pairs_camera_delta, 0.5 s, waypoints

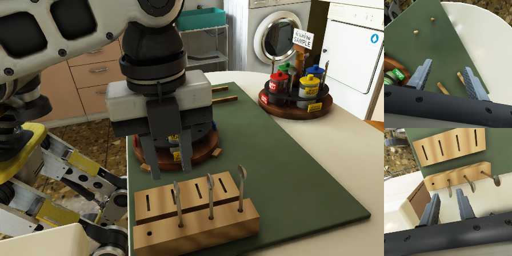R -29 51 342, 8 84 54, 98 -18 13, 31. L -96 -228 833, 8 84 54, 53 -49 69, 59. Base. Camera 400, -8 -84 -53

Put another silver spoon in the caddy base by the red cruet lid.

R: position x=+6 y=+47 z=+25 rotation rx=-0.4 ry=-0.8 rz=-0.9 | L: position x=+0 y=+0 z=+0 | base forward=+0 left=+0 turn_left=+0.0
